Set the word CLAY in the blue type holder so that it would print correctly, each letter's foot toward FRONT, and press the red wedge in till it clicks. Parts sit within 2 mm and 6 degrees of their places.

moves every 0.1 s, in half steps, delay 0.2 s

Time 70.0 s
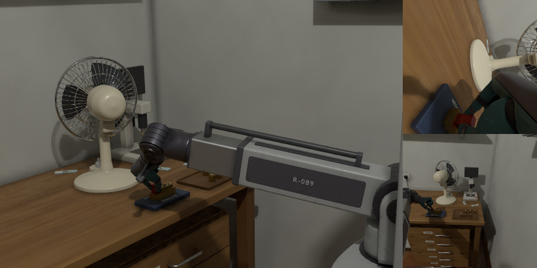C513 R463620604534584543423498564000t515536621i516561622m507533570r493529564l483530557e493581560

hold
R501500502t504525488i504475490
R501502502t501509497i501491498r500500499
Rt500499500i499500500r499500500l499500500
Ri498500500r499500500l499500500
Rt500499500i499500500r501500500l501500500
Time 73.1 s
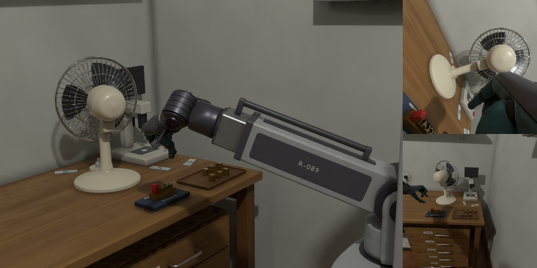C513 R471591594516582554427473562028t515515622i515580623m506536586r491531578l482532570e509564547

hold
hold
hold
hold
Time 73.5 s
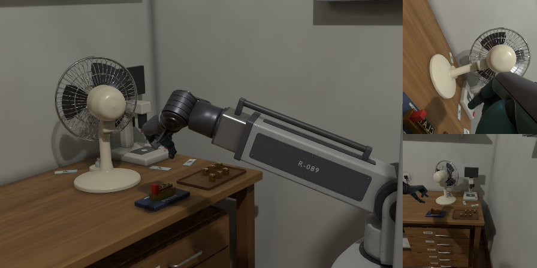C513 R471591594516582554427473562028t515515622i515580623m506536586r491531578l482532570e508564547

hold
hold
hold
hold
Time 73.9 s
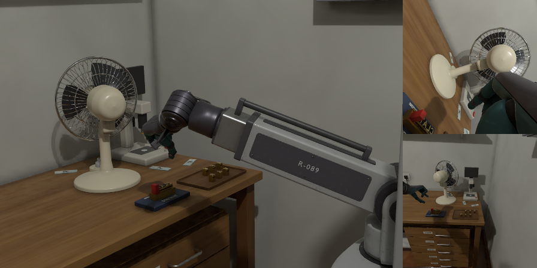C513 R471591594516582554427473562028t515515622i515580623m506536586r491531578l482532570e508564547

done
